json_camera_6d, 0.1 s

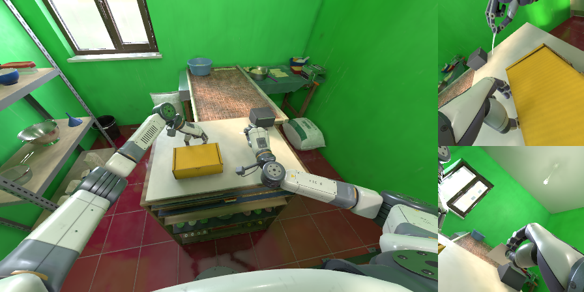R 124 -54 638, -14 -27 95, -10 -96 -28, 0, tips 15 43 123, 23 55 125, 6 55 124, -10 43 56, -22 42 51. L -110 0 718, 1 72 70, -96 19 -19, 52, tips 15 -13 124, 24 -80 125, 6 -80 126, -10 -40 66, -21 -39 60. Base. Head -9 46. Camera 573, 0 -70 -72
{"right": {"position": [0.124, -0.054, 0.638], "rotation": [-0.986, 0.131, -0.106, -0.097, -0.955, -0.279], "gripper": 0.000, "thumb": [0.015, 0.043, 0.123], "index": [0.023, 0.055, 0.125], "middle": [0.006, 0.055, 0.124], "ring": [-0.010, 0.043, 0.056], "little": [-0.022, 0.042, 0.051]}, "left": {"position": [-0.110, 0.000, 0.718], "rotation": [0.266, 0.671, -0.692, -0.964, 0.191, -0.186], "gripper": 0.052, "thumb": [0.015, -0.013, 0.124], "index": [0.024, -0.080, 0.125], "middle": [0.006, -0.080, 0.126], "ring": [-0.010, -0.040, 0.066], "little": [-0.021, -0.039, 0.060]}, "base": [0.000, 0.000, 0.000], "head": [-0.149, 0.801]}

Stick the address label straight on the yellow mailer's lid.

{"right": {"position": [0.080, -0.032, 0.612], "rotation": [-0.985, 0.134, -0.109, -0.099, -0.955, -0.280], "gripper": 0.000, "thumb": [0.015, 0.048, 0.122], "index": [0.023, 0.051, 0.124], "middle": [0.006, 0.051, 0.123], "ring": [-0.010, 0.043, 0.056], "little": [-0.021, 0.042, 0.051]}, "left": {"position": [-0.110, -0.004, 0.716], "rotation": [0.266, 0.671, -0.692, -0.964, 0.191, -0.186], "gripper": 0.052, "thumb": [0.015, -0.013, 0.124], "index": [0.024, -0.081, 0.125], "middle": [0.006, -0.081, 0.125], "ring": [-0.010, -0.040, 0.065], "little": [-0.021, -0.040, 0.060]}, "base": [0.000, 0.000, 0.000], "head": [-0.146, 0.801]}
